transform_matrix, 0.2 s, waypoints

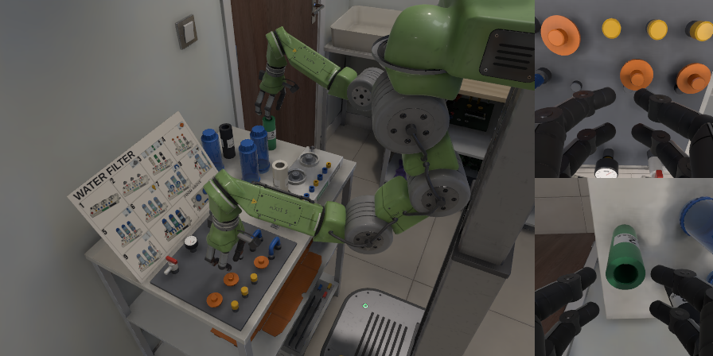R 610 -247 163, 20 0 -98, 1 100 0, 47, tips 18 -32 146, 18 32 146, -18 32 146, -18 -32 146. L 429 310 84, 14 0 -99, 1 100 0, 15, tips 18 16 147, 18 -15 147, -18 -15 146, -18 16 146. Base. Camera -12 793 912, 40 -64 -66, -87 -49 -5
right matrix: -0.980 0.011 0.199 0.610 0.012 1.000 0.000 -0.247 -0.199 0.003 -0.980 0.163; gripper: 0.047; thumb: 0.018 -0.032 0.146; index: 0.018 0.032 0.146; middle: -0.018 0.032 0.146; ring: -0.018 -0.032 0.146
left matrix: -0.991 0.009 0.135 0.429 0.009 1.000 0.002 0.310 -0.135 0.003 -0.991 0.084; gripper: 0.015; thumb: 0.018 0.016 0.147; index: 0.018 -0.015 0.147; middle: -0.018 -0.015 0.146; ring: -0.018 0.016 0.146
base: 0.000 0.000 0.000

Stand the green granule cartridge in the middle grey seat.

right matrix: -0.978 0.012 0.206 0.610 0.012 1.000 -0.003 -0.247 -0.206 -0.001 -0.978 0.160; gripper: 0.048; thumb: 0.019 -0.032 0.146
left matrix: -0.991 0.009 0.135 0.429 0.009 1.000 0.001 0.311 -0.135 0.003 -0.991 0.084; thumb: 0.018 0.017 0.147; index: 0.018 -0.015 0.146
